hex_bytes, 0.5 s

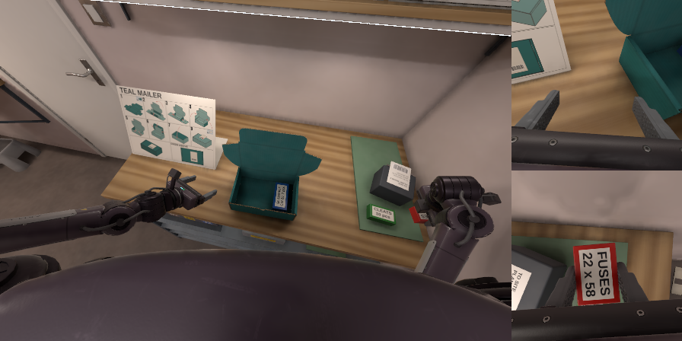R 559 575 187, 41 91 1, -5 3 -100, 49. L -198 597 305, 42 64 64, 83 2 -56, 95. Base. Head 3 58. Camera 692, 0 85 53, 100 0 0

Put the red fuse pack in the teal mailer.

3E079849F9FC8D84FCA887FA7F77FC800800800227800800800800800
